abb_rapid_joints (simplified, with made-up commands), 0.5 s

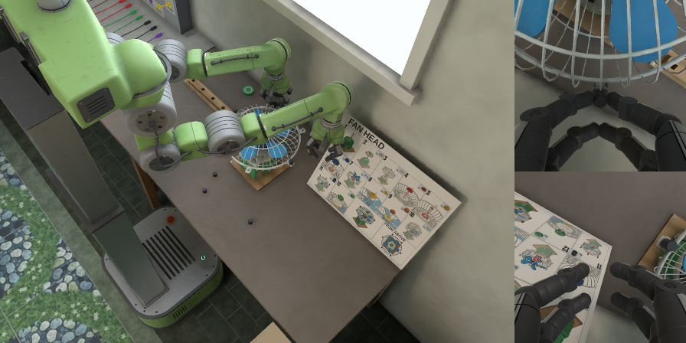R joints 25 -3 79 30 131 134 -16, 508 -395 218, 0 1 -100, -52 85 0, 20, tips 19 -18 146, 18 18 147, -18 19 147, -18 -18 147. L joints -37 28 41 30 29 -116 15, 565 -118 185, 16 9 -98, -50 87 0, 10, tips 18 13 146, 18 -13 146, -18 -7 144, -18 5 143. Torso joints 832. Base. Camera -165 -854 1350, 35 40 -84, 75 -66 0
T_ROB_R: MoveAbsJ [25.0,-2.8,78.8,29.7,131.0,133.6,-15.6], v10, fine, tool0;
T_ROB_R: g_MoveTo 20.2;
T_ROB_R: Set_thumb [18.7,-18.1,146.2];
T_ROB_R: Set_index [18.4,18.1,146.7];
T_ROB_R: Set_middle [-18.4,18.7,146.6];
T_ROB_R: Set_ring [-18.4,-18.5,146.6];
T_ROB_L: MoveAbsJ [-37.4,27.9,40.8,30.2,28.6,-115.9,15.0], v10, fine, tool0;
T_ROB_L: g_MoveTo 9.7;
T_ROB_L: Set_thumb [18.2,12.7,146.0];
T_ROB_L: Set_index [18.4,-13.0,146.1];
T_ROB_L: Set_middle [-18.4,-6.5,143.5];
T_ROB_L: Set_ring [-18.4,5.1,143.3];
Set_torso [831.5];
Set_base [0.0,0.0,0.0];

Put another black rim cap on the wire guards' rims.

T_ROB_R: g_MoveTo 20.5;
T_ROB_R: Set_thumb [18.7,-17.6,146.2];
T_ROB_R: Set_index [18.4,18.4,146.8];
T_ROB_R: Set_middle [-18.4,17.9,145.9];
T_ROB_R: Set_ring [-18.4,-18.2,145.8];
T_ROB_L: MoveAbsJ [-37.4,27.8,40.9,30.3,28.6,-116.0,15.0], v10, fine, tool0;
T_ROB_L: g_MoveTo 17.7;
T_ROB_L: Set_thumb [17.9,17.5,146.2];
T_ROB_L: Set_index [18.4,-16.2,145.6];
T_ROB_L: Set_middle [-18.4,-11.0,143.7];
T_ROB_L: Set_ring [-18.4,9.6,143.5];
Set_base [-0.1,0.0,0.0];
